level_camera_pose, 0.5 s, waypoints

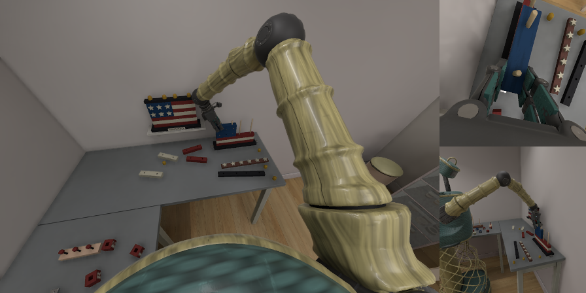R -8 555 761, 42 90 8, 18 0 -98, 30. Base. Head -12 44. Camera 726, 0 69 72, 100 0 0
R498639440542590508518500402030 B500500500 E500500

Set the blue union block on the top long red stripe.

R498640440542591507518499402050
